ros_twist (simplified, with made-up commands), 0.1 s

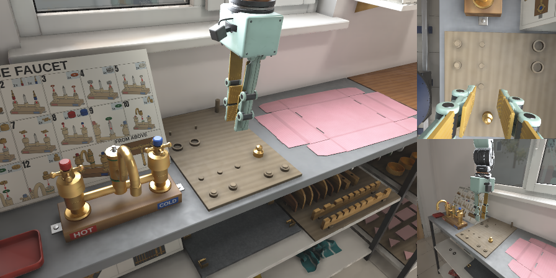R 628 233 938, 0 2 -100, 99 -11 0, 38. Camera 109 617 1303, 71 -42 -56, -48 -87 5

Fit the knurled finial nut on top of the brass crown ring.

twist: {linear: {x: 0.009, y: -0.204, z: -0.100}, angular: {x: -0.02, y: 0.00, z: 0.29}}
gripper: {position: 0.038}
